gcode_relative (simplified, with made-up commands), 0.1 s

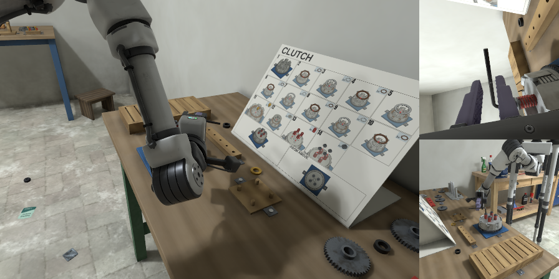R 670 -284 124, 98 20 -4, -4 0 -100, 20. Base. Camera 171 -459 392, 83 25 -51, 31 -95 5

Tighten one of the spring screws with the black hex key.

G91 G1 X0.4 Y1.9 Z0.1 A-0.6 B3.8 C0.2 S19.6
